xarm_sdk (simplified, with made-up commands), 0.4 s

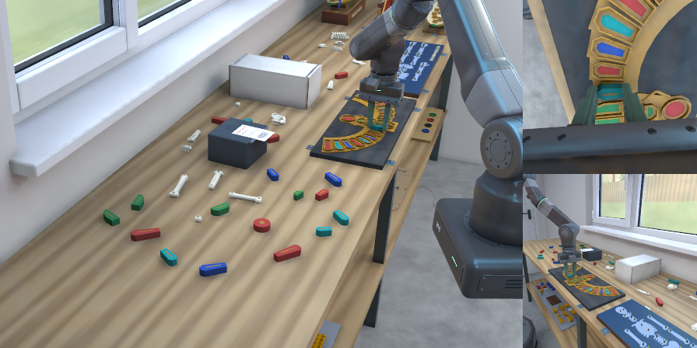R 214 -570 37, 0 0 -100, 91 -41 0, 31. Base. Camera 623 1234 833, -5 -88 -47, -100 4 3
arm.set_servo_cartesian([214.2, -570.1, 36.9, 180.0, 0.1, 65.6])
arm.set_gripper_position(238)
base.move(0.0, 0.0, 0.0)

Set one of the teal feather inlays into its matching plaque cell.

arm.set_servo_cartesian([214.2, -570.9, 34.5, 180.0, 0.1, 65.6])
arm.set_gripper_position(354)
